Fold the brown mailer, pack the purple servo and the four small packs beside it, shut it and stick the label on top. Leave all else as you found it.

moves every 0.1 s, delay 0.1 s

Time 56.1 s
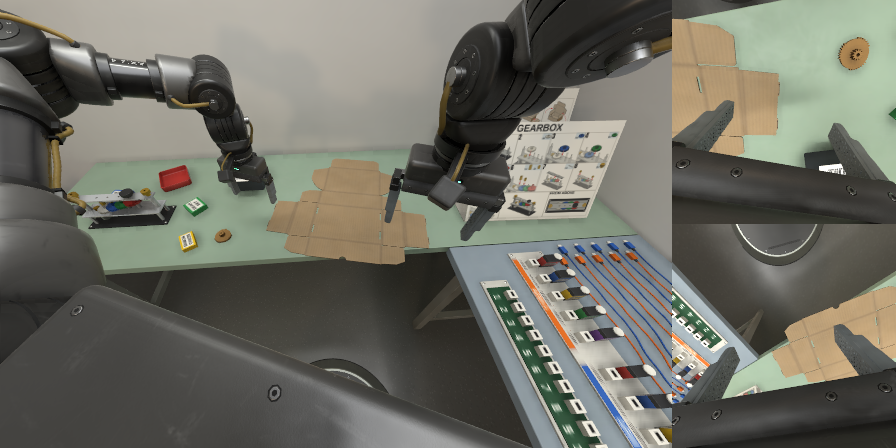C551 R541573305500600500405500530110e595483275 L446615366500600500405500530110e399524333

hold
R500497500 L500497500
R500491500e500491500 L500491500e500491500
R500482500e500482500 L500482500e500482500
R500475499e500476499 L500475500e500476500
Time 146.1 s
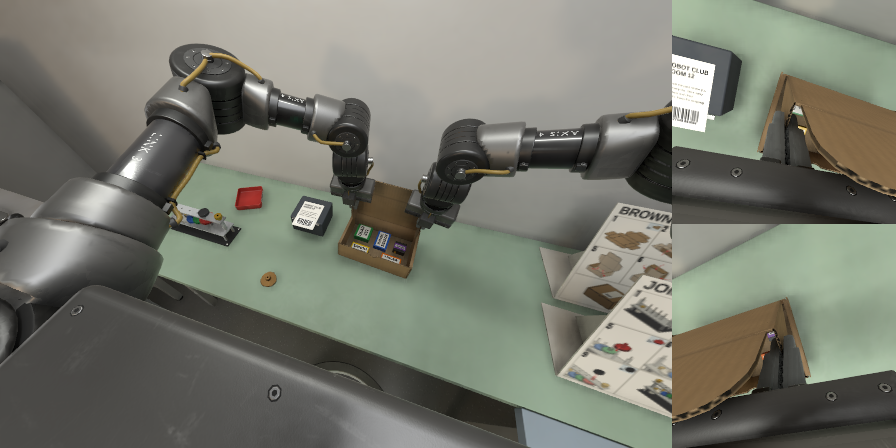C551 R565626346513594530588502453002e604532300 L518626366512594531595498469002e455537347

R494515485520500491500 L494515485520500491500e497516502
R495516486520500491500e459507514 L495516487520500492500e508519500
R495517487520500491500e443508516 L495516488520500492500e517523499
R496516489518500492523e431511514 L495516489519500493500e525525498
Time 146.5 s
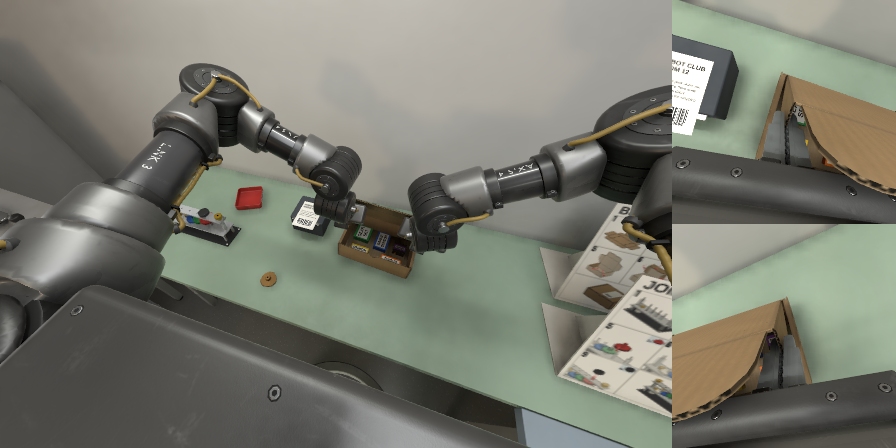C551 R563631341523582553589505455002e594536304 L516631361522582553595495469002e454543348

R497511494512500495500e449509509 L497510493512501495500e518517499
hold
R501501500 L502500500500500500500
R501498497
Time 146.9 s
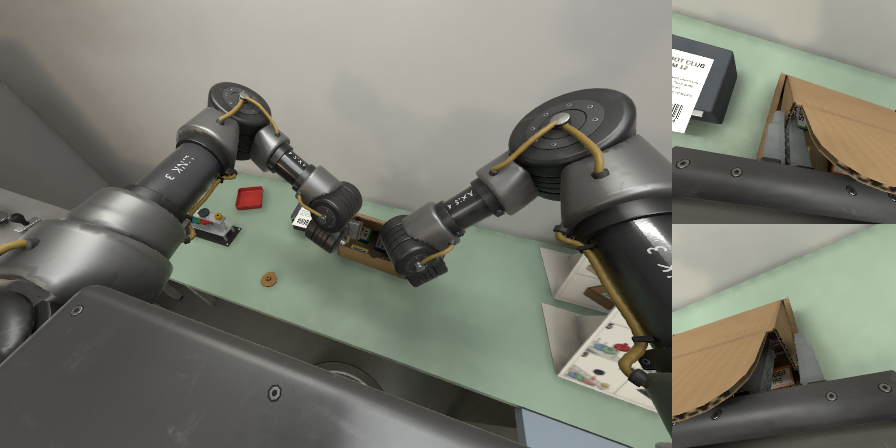C552 R562635338528569567590506456025e575539308 L515635358528569566594494467002e461550347

R498487486499498498500e480480498 L501500500
R499477475499497497500e471469496
R513478471499497498500e487474495
R528488475499499502535e514483496
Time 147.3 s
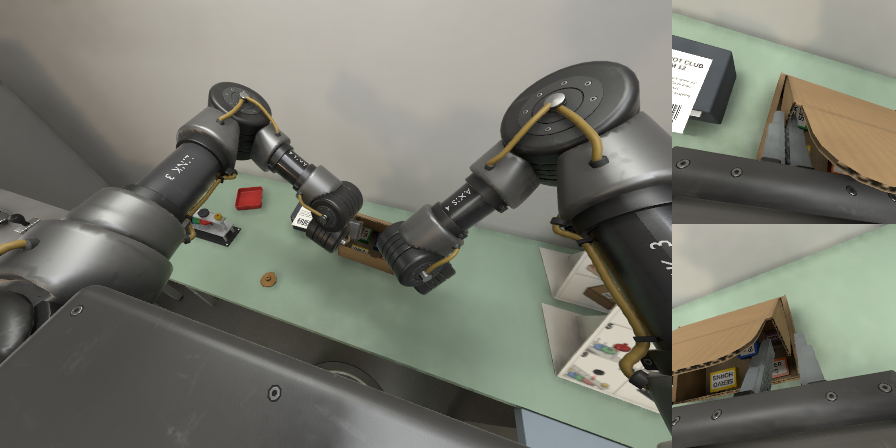C551 R562629332527569567591504459025e569532307 L515635358527570566594494467002e461550347

R531495483499500512500e554486492
R522498489499500521500e595487482
R509498494498500525500e621500467
R500495498499499526500e627519452
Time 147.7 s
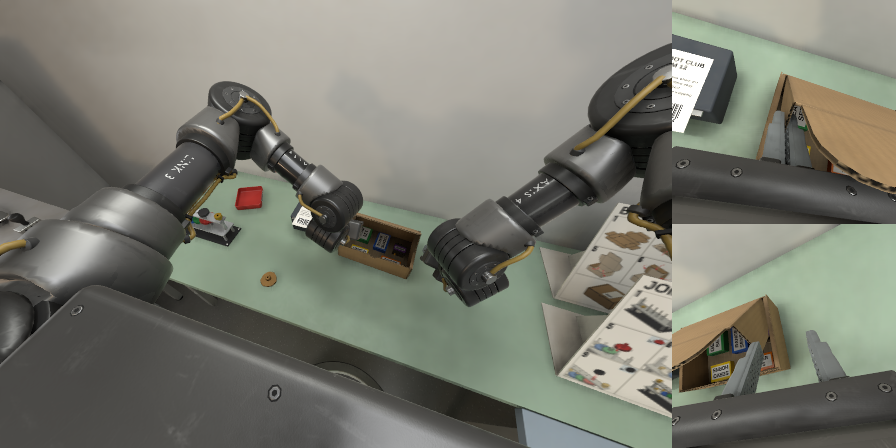C552 R572627325513574566589520459058e588526303 L515635358527570566594494467002e461550347

R496494500499499526500e617535441
R495494500498499528500e603546431
R494492501497499534500e591553420
R494490501496499539500e571550418
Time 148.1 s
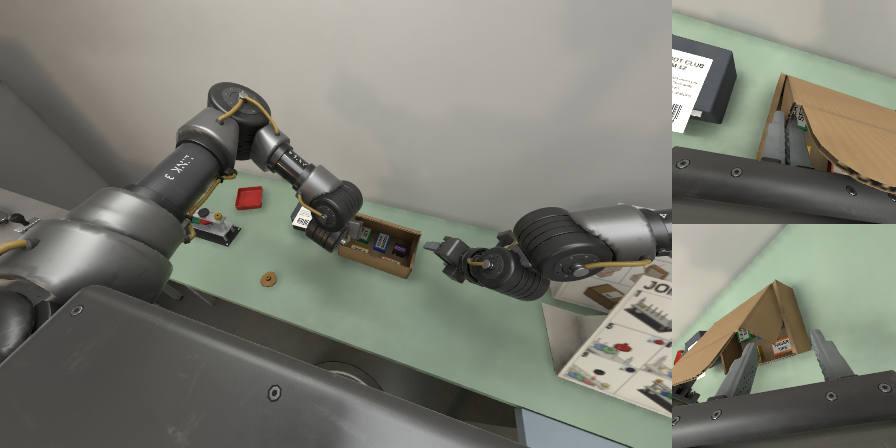C552 R570626324485576563575550457060e632536282 L515635358527570566594494467002e460550347

R495487501495499543500e550542426 Le500501501
R494486501494498544500
R494484501492497545500
R495484500491496545500
